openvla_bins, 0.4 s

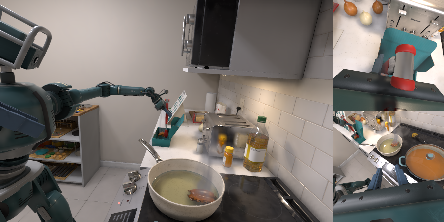R -217 22 272, 51 50 71, 72 20 -66, 36. L 25 24 1174, 66 74 15, -4 23 -97, 28. Base. Camera 470, 6 -97 -24

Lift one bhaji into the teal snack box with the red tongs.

128 128 128 128 128 128 84 128 129 131 128 128 128 88 128 128 128
